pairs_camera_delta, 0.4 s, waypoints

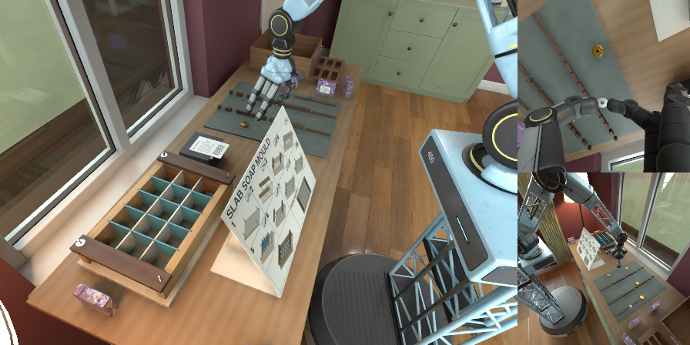R 63 -253 1052, -6 69 72, -75 44 -49, 12, tips 0 -21 158, 30 110 169, 0 15 160, -30 101 174. Base. Camera 726, 6 -69 -72

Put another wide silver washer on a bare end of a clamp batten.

position x=-65 y=+69 z=-96 rotation rx=+1.0 ry=-18.0 rz=-18.1 grip=-12 thumb thumb_x=+0 thumb_y=+3 thumb_z=-1 index index_x=+0 index_y=+2 index_z=-1 middle middle_x=+0 middle_y=-5 middle_z=-2 ring ring_x=+0 ring_y=+0 ring_z=+0 | base forward=+0 left=+0 turn_left=+0.0
